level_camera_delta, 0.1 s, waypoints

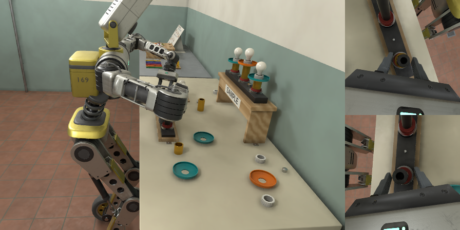R 15 549 1098, -19 86 48, 93 0 37, 62. L -18 526 1395, -21 85 -48, -92 0 40, 51. Base. Camera 618, 3 43 90, 100 -7 0

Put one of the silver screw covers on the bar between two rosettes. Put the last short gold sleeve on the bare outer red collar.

R502442495500500501497 L512455505504509498495 B500500500
